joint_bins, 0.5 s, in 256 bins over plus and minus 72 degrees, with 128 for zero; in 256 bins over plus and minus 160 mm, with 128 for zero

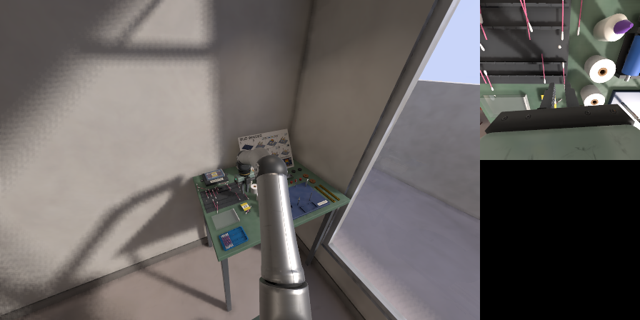R joints 26 54 15 67 -15 64 -15, 649 -206 61, -7 0 -100, 9 -100 0, 18. Torso joints 535. Base. Camera 14 113 719, 77 -35 -53, -41 -91 0

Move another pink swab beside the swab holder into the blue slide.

128 132 128 121 128 132 126 43 128 128 128 128
